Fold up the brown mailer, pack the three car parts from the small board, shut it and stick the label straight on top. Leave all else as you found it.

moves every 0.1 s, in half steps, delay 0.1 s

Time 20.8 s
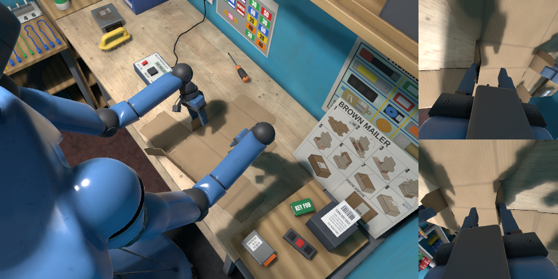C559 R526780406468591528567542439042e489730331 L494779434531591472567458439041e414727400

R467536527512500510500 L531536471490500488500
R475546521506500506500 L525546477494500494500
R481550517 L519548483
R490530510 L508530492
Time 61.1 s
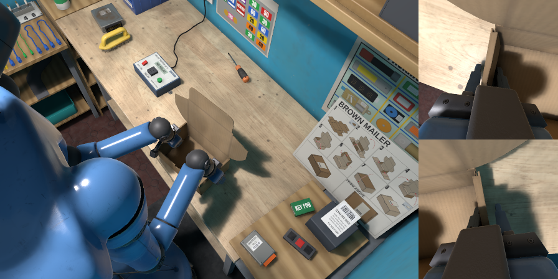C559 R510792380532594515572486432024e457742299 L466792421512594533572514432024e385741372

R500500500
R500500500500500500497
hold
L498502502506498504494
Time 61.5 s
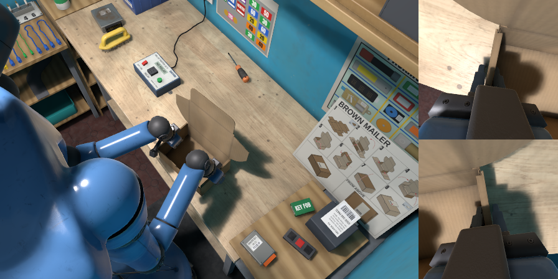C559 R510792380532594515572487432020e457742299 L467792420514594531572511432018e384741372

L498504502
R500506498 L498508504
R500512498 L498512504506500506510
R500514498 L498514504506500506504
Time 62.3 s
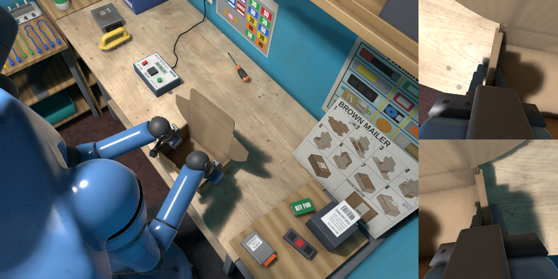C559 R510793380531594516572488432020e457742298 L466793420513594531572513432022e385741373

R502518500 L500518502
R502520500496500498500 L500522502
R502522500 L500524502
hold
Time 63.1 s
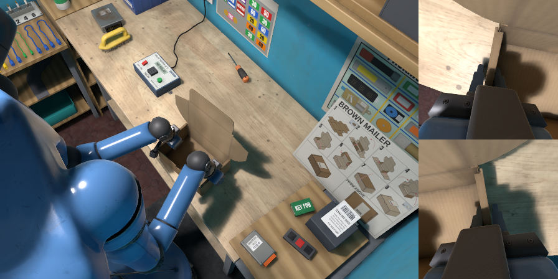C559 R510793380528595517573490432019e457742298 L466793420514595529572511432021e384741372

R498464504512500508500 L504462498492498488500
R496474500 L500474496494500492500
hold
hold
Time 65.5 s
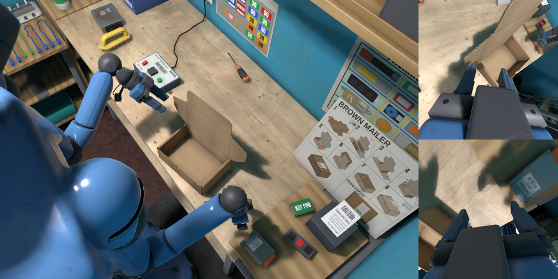C559 R530775337516598512506511401092e453742296 L463739430572565477485482403050e386740386

R530512449497558514500 L533468519503552470500
R532512449498558512500 L531468519503550470500
R530512449496558512500 L529468521503546468500
R528510449495558514500 L525468519505540470500
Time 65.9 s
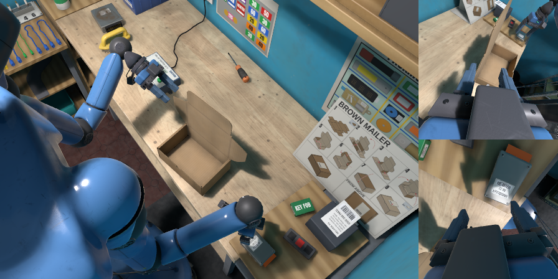C559 R537777325509599505461508408092e459742299 L470732435571549450446493416050e393734401

R528510449497556514500 L516480511503524482500
R526510453498550512500 L504494502500508494500
R515504473498530506500
R502500490498510502500
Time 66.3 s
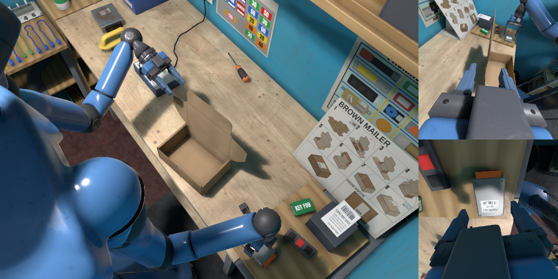C559 R543780315500600501428500431092e467741300 L472729437568542440433501426050e396731406

hold
hold
hold
L502500500
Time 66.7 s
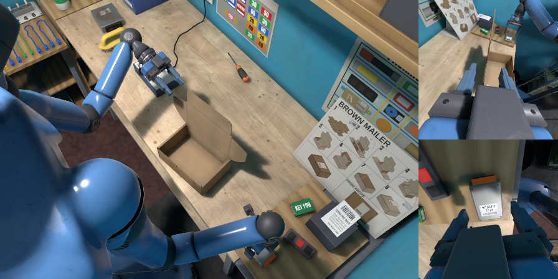C559 R542780315500600500427500432092e467741300 L472729437568542440434501425050e396731406

R502500500
L504500498
hold
hold
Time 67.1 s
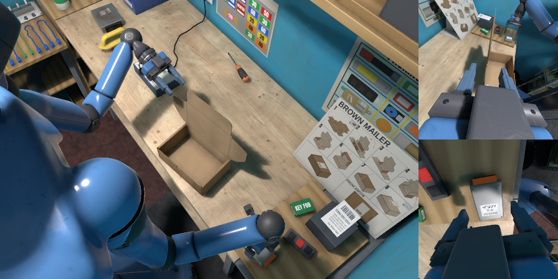C559 R543780315500600500427500432092e467741300 L473729437568542440434501425050e396731406

hold
R496522498500504500500
R494546496500508500500
R494552496
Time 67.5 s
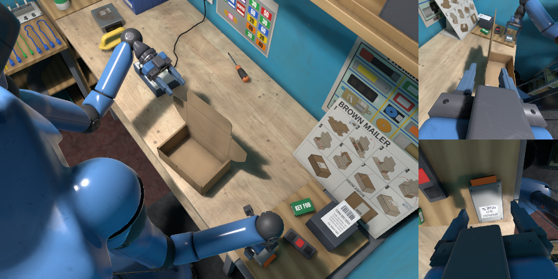C559 R542785315499600500425500434092e465741300 L473729437568542440434501425050e396731406

R498544498
R500526498
hold
hold
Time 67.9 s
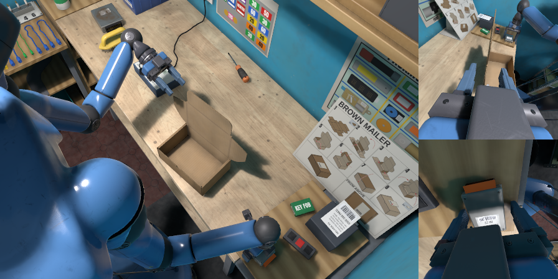C559 R542791314500600500425500434092e464741300 L473729437568542440434501425050e396731406

R500500500500500500460
hold
R500498500
hold
hold
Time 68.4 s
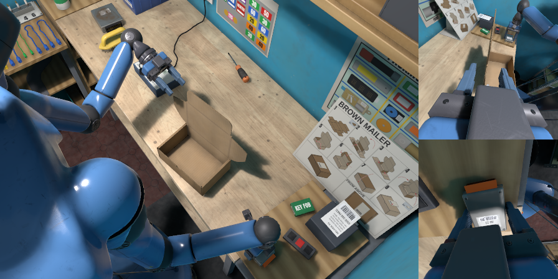C559 R542791314500600500425500434070e464741300 L473729437568542440434501425050e396731406

hold
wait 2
R500464500
R498428504500498496500
R497408518503484486500
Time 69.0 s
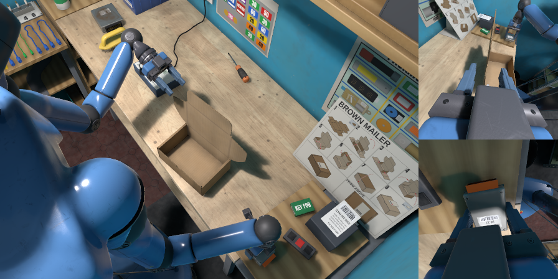C559 R542783315501600500425501434070e464741300 L473729437568542440434501425050e396731406

R493408536503468478500
R484438553503452482500
R477472565498442490500
R477492569496438496500
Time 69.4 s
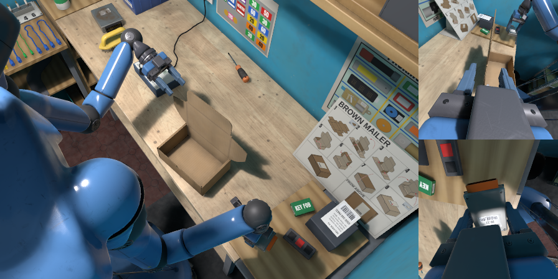C559 R539770323513599504447510416070e461742300 L473729437568542440434501425050e396731406

R477498567496438498500
R475500567496438500500
R475500567496438500500
R471500569496438500500
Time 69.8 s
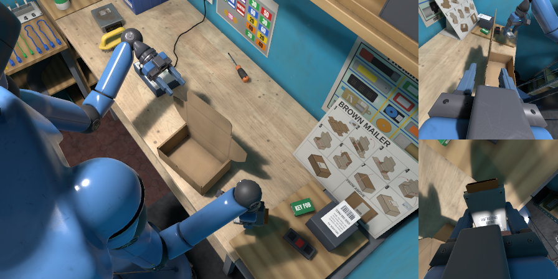C559 R534770339512599506492507401070e461742300 L473729437568542440434501425050e396731406

R467500573496438500500
R459500582496438498500
R448500590498440500500
R434500596500450502500
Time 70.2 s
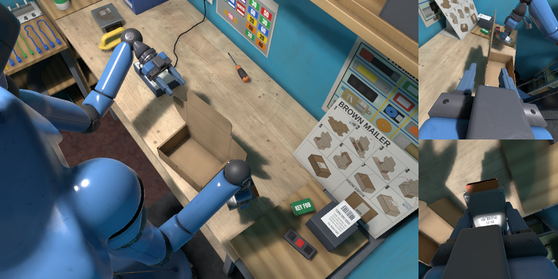C559 R524770359509599507544503410070e464741304 L473729437568542440434501425050e396731406

R424500597500462502500
R416500595502474502500
R412498591504482502500
R410498589502486504500 L498498500
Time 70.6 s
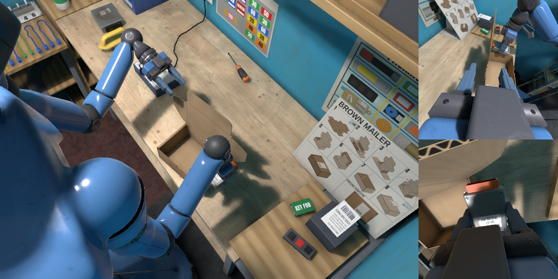C559 R509771377507599509562503422070e464741308 L473729437568542440434501425050e396731406

R410500589500488504500
R412500591498488504500
R415504587496488506500
R431526567490490506500
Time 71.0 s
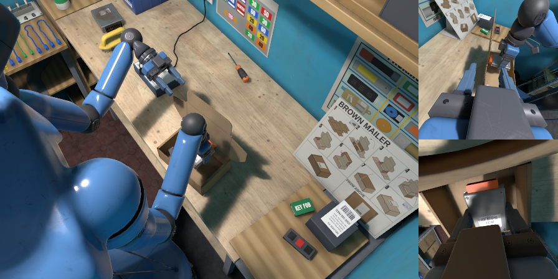C559 R489771397504600508570503429070e464739318 L473729437568542440434501425050e396731406

R452552544486494505500
R477574521490498504500
R494586504
R502576498
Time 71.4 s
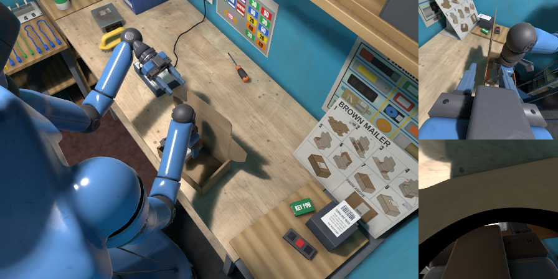C559 R480787405500600499574499432070e463737327 L473729437568542440434501425050e396731406

R502556496502502500511
R502530498
hold
hold
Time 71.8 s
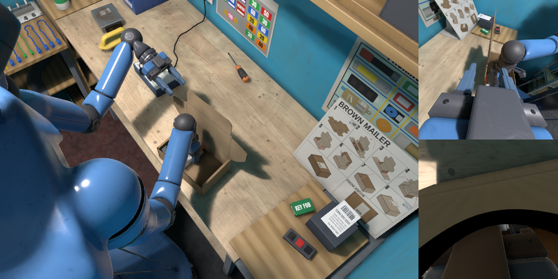C559 R480794405500600500573500432080e463737327 L473729437568542440434501425050e396731406

hold
hold
hold
hold
R500464500
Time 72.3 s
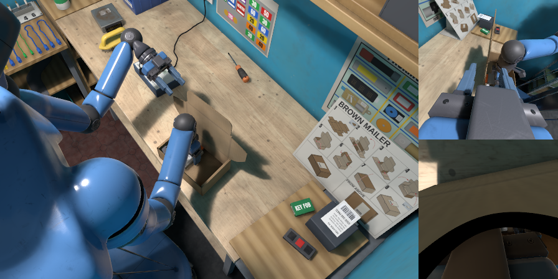C559 R480795405500600500573500432081e463737326 L473729437568542440434501425050e396731406

R500428498
R506402494504502500500
R517398485506504498500
R546430456508508496500
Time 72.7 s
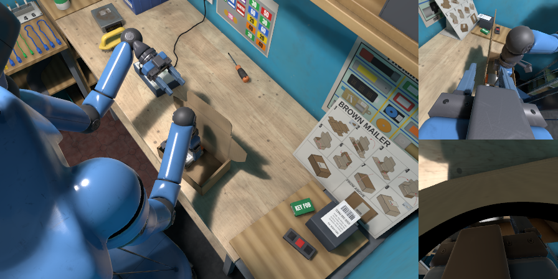C559 R481778404501600503573501431081e464737326 L473729437568542440434501425050e396731406

R575470427510514496500
R588490411508518496500
R590496407504518496500
R590498407500518496500
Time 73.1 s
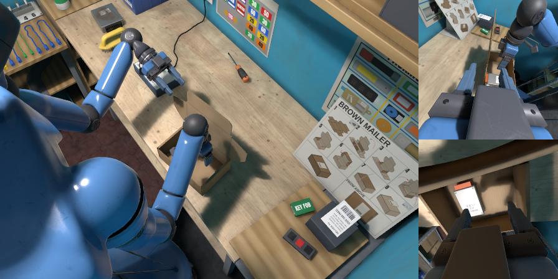C559 R495771391503600509566504425081e464740316 L473729437568542440434501425050e396731406

R588498409498518498500
R588498411498520498500
R590500411498524496474
R592504411498530498500
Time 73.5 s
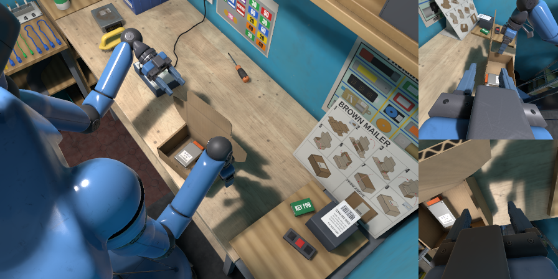C559 R517771369506599509553504416081e465741306 L473729437568542440434501425050e396731406

R595506414498540502500
R595510418496550504500
R595514420494556506500
R593518424496560508500
